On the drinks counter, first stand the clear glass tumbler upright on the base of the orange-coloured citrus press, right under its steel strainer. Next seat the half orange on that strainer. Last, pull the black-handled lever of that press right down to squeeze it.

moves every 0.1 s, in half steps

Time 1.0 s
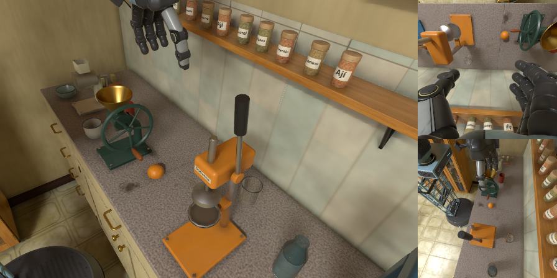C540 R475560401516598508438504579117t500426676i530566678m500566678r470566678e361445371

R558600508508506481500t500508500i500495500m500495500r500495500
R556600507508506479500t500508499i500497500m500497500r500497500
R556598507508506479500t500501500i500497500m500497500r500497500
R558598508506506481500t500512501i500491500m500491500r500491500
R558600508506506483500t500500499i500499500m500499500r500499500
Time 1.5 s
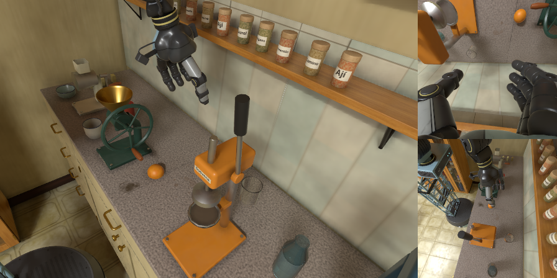C540 R492588404533594512444509582098t500437677i530558678m500558678r470558678e378451378

R560602508508506483500t500503499
R558600508508508481500t500499499i500504500m500504500r500504500
R558598506508510483500
R560598506508510483500
R564598505508510483500
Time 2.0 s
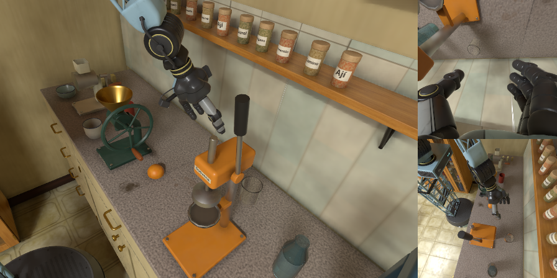C540 R508613406546588514452511587101t500437676i530561678m500561678r470561678e400463380

R565596501509510484500
R564594497509510486500
R567592493511512484500e601580435
R567592489511512484500e599590422
R569590481511512484500
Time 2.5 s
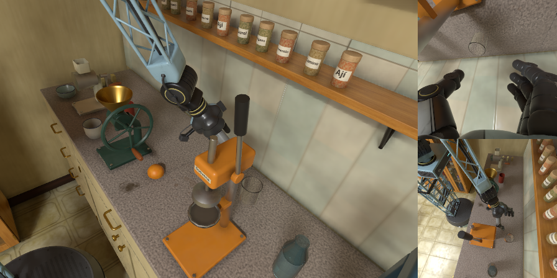C540 R525638404557580515463509592101t500437676i530561678m500561678r470561678e426482369

R566588477511512484500
R562586476511512486500
R551578480511510488500
R540564482508508489500e550580447
R525542487506504491500
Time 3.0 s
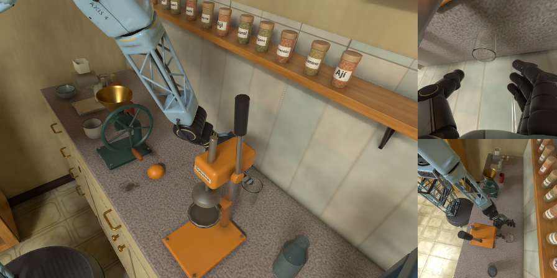C540 R539657399566573515472505596101t500437676i530561678m500561678r470561678e443505356

hold
hold
hold
R500506498500502500500
R509526496500504498500
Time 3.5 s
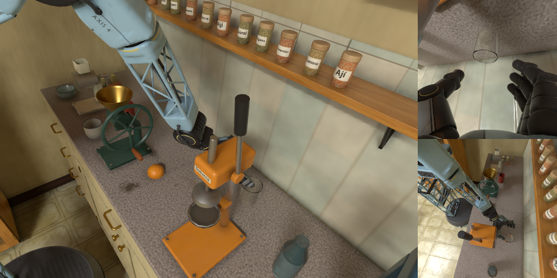C540 R539659398568572515473505596101t500437676i530561678m500561678r470561678e445509353

R518548493503504495500
R526568493506506493500
R530578492506508491500e535592477
R529574498506508491500e531592478
R526564501506506491500
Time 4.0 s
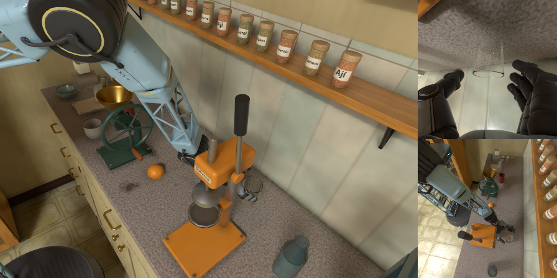C540 R547676397573567514479502598101t500437676i530561678m500561678r470561678e452527349

R524550503506506493500
R520540502505504495500
R512522502503502496500
hold
hold
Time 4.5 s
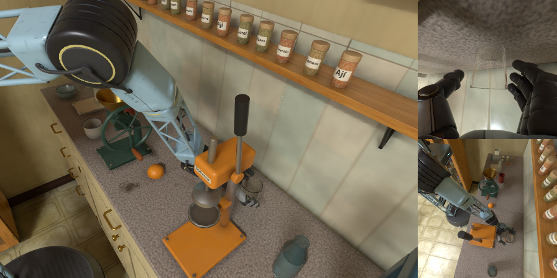C540 R550683398575565514482500598101t500437676i530561678m500561678r470561678e455538348

hold
Rt500504500i500498500m500498500r500498500
Rt500507500i500495500m500495500r500495500
Rt500510500i500491500m500491500r500491500
Rt500510500i500489500m500489500r500489500
Rt500508500i500488500m500488500r500488500
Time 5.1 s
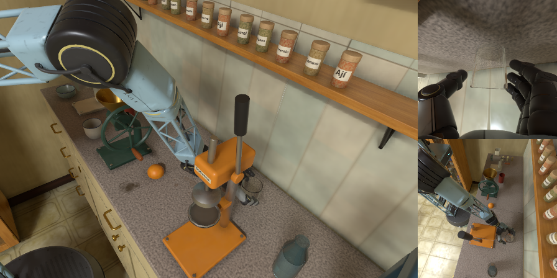C540 R550683398575565514482500598084t500445676i530553678m500553678r470553678e455538348

Ri500495500m500495500r500495500
Rt500504500i500495500m500501500r500495500
Rt500504500i500496500r500496500
Rt500505500
Rt500502500i500499500m500498500r500499500
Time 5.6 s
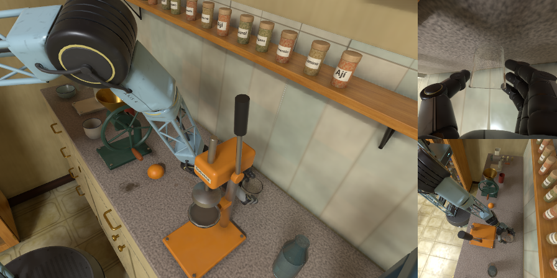C540 R550683398575565514481500598076t500451676i530544678m500551678r470546678e455538348

Rt500506500i500498500m500495500r500496500
Rt500512498i500495499m500492499r500493499
R498498502t500513498i500494499m500492499r500492499
R491488504t500515498i500493499m500491499r500490499
R480476506502502498500r500489499
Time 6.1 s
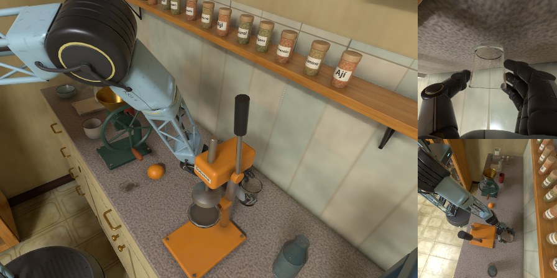C540 R549682398575565514482500598072t500453676i530542678m500548678r470546678e455537348

R465460509e489458494
R449452510r500490499e486448497
R428450512500502500500e482438500
R411454515e479438502
R398458512e479442502
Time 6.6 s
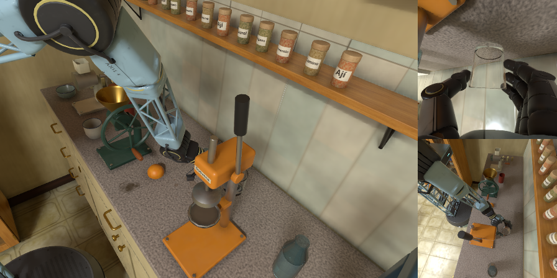C540 R532670401576564513483499599072t500453676i530542678m500548678r470545678e451524348

R392464509e480448500
R387470506e482456498
R385476503498498500500e484464497
R386480499498496500500e487472495
R385484495500496502500e487476491
